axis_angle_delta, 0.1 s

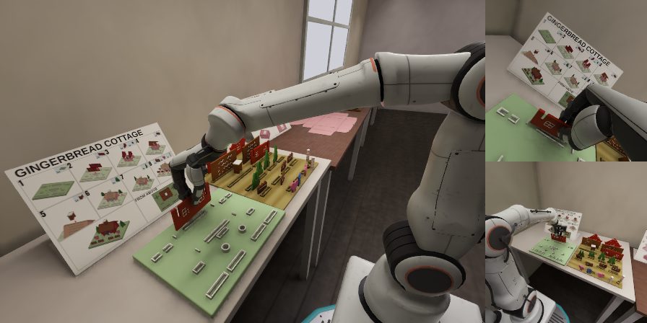R 613 127 96, 6 2 -100, 100 1 6, 1, tips 21 53 177, 34 75 179, 9 77 178, -14 60 80, -31 60 72. Base. Camera 177 470 482, 51 -73 -46, -83 -56 -5

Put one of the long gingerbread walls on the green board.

position: 0.0 0.0 -0.1; rotation: 0.94 0.28 0.22 0.2; gripper: 0.0; thumb: 0.2 1.1 -0.3; index: -0.1 -0.6 -0.2; middle: -0.1 -0.4 -0.3; ring: -0.1 0.2 -0.1; little: 0.1 0.0 0.0
base: 0.0 0.0 0.0
